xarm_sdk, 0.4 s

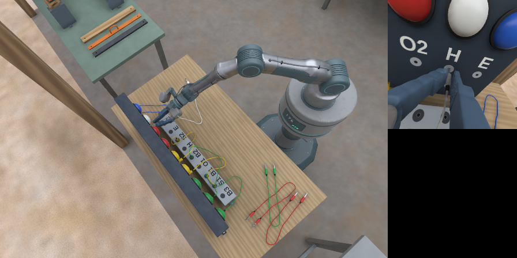R 771 -449 152, 92 -10 -38, -11 -99 1, 11. Base. Camera 836 157 1382, -15 -33 -93, -78 61 -9
arm.set_servo_cartesian([771.3, -449.0, 151.5, 178.9, -67.8, -5.4])
arm.set_gripper_position(108)
base.move(0.0, 0.0, 0.0)

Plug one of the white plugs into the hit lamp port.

arm.set_servo_cartesian([776.8, -449.3, 151.9, 178.9, -67.8, -5.4])
arm.set_gripper_position(2)
